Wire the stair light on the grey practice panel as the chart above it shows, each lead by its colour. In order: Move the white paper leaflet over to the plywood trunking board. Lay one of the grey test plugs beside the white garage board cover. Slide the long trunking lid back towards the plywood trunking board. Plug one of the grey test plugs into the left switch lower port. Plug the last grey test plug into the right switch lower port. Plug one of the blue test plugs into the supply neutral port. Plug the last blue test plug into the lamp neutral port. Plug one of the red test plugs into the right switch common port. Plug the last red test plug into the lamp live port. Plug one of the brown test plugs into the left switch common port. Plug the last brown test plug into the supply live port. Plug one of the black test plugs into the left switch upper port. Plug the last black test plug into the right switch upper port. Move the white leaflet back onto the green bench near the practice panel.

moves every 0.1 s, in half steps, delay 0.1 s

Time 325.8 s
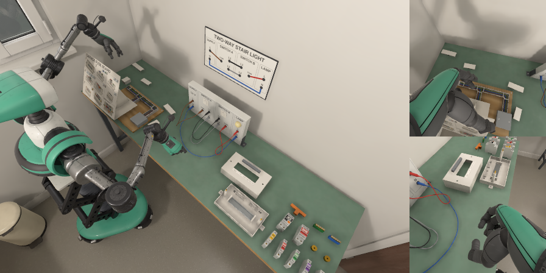C554 R474743411515586549570526434013t517527606i517567608m506544574r490540566l478539560e428696321 L378685531540582458484462409095t517510624i522395624m506405625r490460566l479461559e290691515

hold
Lm500497500
hold
L499500502t500497501i501501500m500502500
L492506517499506502500t500492502i501507500m500508500
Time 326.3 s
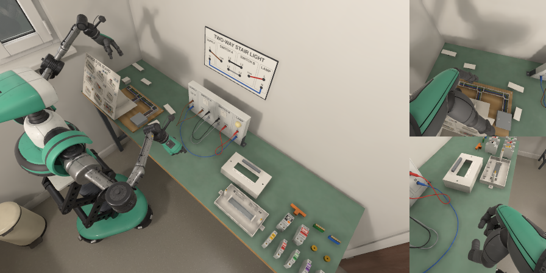C554 R474743411515586549570526434013t517527606i517567608m506544574r490540566l478539560e428696321 L378685531540582458484462409096t515513623i523397625m506394625r490460566l479461559e290691515

L483516536497516503500t500489501i500509500m500512500
L475528552495524505500t500489501i500508499m500512500
L469538560496532507500t500489500i500509499m500512500
L464544559496538509500t500489500i500511500m500512500
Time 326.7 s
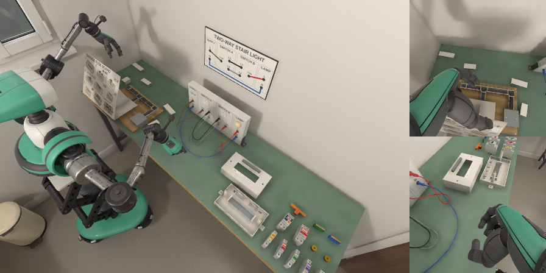C554 R474743411515586549570526434013t517527606i517567608m506544574r490540566l478539560e428696321 L374689539531582451473458413077t515500625i523409626m506407625r490460566l479461559e290692515

L459548555496542509500t500490500i500512500m500512500
L451544549497542511500t500490500i500512500m500512500
L441534543497540511500t500490500i500505500m500505500
L433514529499536511500i500504500m500505500
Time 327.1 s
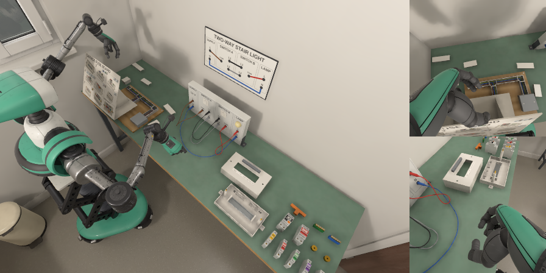C554 R474743411515586549570526434013t517527606i517567608m506544574r490540566l478539560e428696321 L361699551506581442450452428047t515485625i524424625m506423625r490460566l479461559e291692515

L431498513500530508500t500492499i500506499m500506499r500500499l500500499e479484499
L443500497502518506500t500501500i500501500m500502500r500500501l500500501e460490498
L461512488501508504500t499500500i500499500l500500501e458502499
L483514490t500501500r500500501
